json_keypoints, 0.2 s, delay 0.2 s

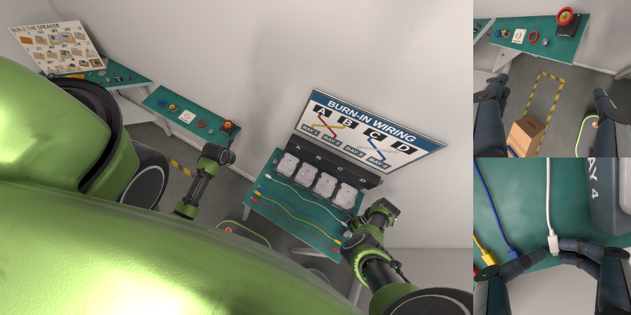R 414 -413 0, 3 2 -100, 96 -29 2, 17, tips 0 -17 128, 12 18 130, -12 18 130. L 416 290 181, 37 51 -77, 19 -86 -48, 126, tips 0 75 145, 12 -74 147, -12 -74 147. Base. Camera 86 27 998, 38 20 -90, 46 -89 0
{"right": {"points": [410.9, -415.5, 119.8, 396.6, -407.9, -0.6, 432.1, -418.6, 0.3], "thumb": [0.0, -16.5, 128.1], "index": [11.5, 17.6, 130.4], "middle": [-11.5, 17.6, 130.4]}, "left": {"points": [371.0, 228.5, 273.8, 430.0, 227.6, 146.3, 402.0, 352.8, 216.2], "thumb": [0.0, 75.2, 145.4], "index": [11.5, -74.0, 146.6], "middle": [-11.5, -74.0, 146.6]}, "base": [0.0, 0.0, 0.000]}

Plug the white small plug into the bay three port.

{"right": {"points": [409.8, -402.3, 117.0, 384.6, -397.4, -2.2, 427.2, -400.0, -3.7], "thumb": [0.0, -21.3, 131.1], "index": [11.5, 17.0, 129.9], "middle": [-11.5, 17.0, 129.9]}, "left": {"points": [371.3, 228.7, 273.9, 430.2, 227.7, 146.4, 402.3, 352.9, 216.1], "index": [11.5, -74.1, 146.5], "middle": [-11.5, -74.1, 146.5]}}
